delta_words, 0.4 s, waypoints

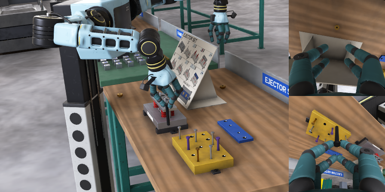R 44 476 1263, 23 94 24, -74 1 67, 10, tips 18 -13 131, 19 14 130, -19 6 128, -19 -6 128. L 319 450 1962, -8 100 -3, 41 0 -91, 36, tips 19 26 131, 19 -26 131, -19 -26 131, -19 26 131. Base. Camera 1521, -3 34 94, 100 8 0

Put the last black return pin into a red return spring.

R left 76 up 59 away 57 tipaway 1 ccw 23 close 10t500510496i500484493m500492496r500508496 L right 0 close 1t500500501i500500500m500500500r500500500 B500500500
